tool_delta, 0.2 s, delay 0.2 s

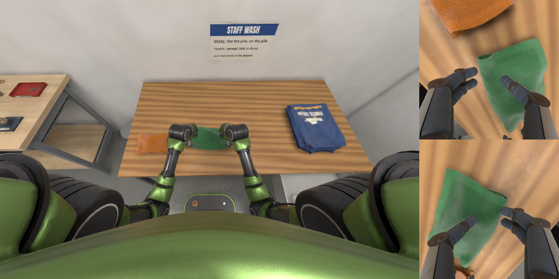R 96 769 386, 1 100 5, 48 4 -88, 41, tips 0 -30 145, 12 29 147, -12 28 147. L -105 769 385, -1 100 4, 45 -3 89, 41, tips 0 29 146, 12 -28 147, -12 -28 147. Base. Head 0 63. Camera 1663, 0 89 45, 100 0 0

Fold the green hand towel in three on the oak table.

R518475498493496499502t500499500i500501500m500501500 L513532498507498499502t500502500i500499500m500498500 B500500500
